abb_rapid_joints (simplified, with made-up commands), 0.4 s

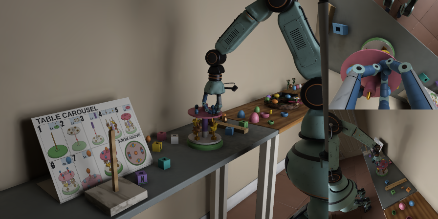R joints 5 12 117 2 42 -86, 402 -31 970, 2 1 -100, 16 99 1, 2, tips 0 -5 141, 8 -7 140, -9 9 142. Torso joints 265. Base. Camera -99 1247 1354, 50 -83 -26, -86 -51 -2
MoveAbsJ [4.6,11.6,117.1,1.6,41.8,-86.4], v10, fine, tool0;
g_MoveTo 2.5;
Set_thumb [0.0,-5.2,141.4];
Set_index [7.9,-6.7,139.9];
Set_middle [-8.6,8.6,141.9];
Set_torso [265.4];
Set_base [0.0,0.0,0.0];

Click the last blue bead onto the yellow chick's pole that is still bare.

MoveAbsJ [4.4,11.6,117.2,1.3,42.7,-85.9], v10, fine, tool0;
g_MoveTo 0.0;
Set_thumb [0.0,1.6,137.6];
Set_index [-7.1,-3.8,134.0];
Set_middle [6.2,-3.4,133.4];
